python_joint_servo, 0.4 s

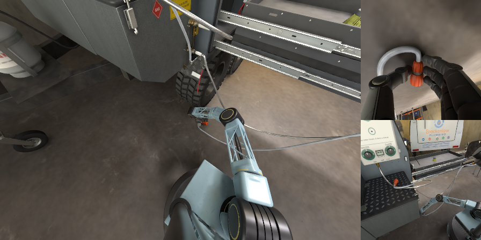R joints -24 103 45 57 76 -69 -95, 693 445 34, 39 -38 -84, 91 27 31, 23, tips 0 -32 176, 30 12 179, 0 14 179, -30 18 178. Torso joints 78. Base. Camera -7 244 1213, 41 31 -86, 61 -80 0
arm.servo_j([-0.421, 1.792, 0.787, 0.998, 1.331, -1.201, -1.667])
arm.gripper.move(0.023)
arm.move_thumb(0.000, -0.032, 0.176)
arm.move_index(0.030, 0.012, 0.179)
arm.move_middle(0.000, 0.014, 0.179)
arm.move_ring(-0.030, 0.018, 0.178)
torso.move(0.078)
base.move(0.000, 0.000, 0.000)

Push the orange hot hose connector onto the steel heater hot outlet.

arm.servo_j([-0.424, 1.799, 0.785, 0.989, 1.333, -1.202, -1.670])
arm.gripper.move(0.004)
arm.move_thumb(0.000, 0.007, 0.158)
arm.move_index(0.030, -0.009, 0.168)
arm.move_middle(0.000, -0.007, 0.168)
arm.move_ring(-0.030, -0.003, 0.170)
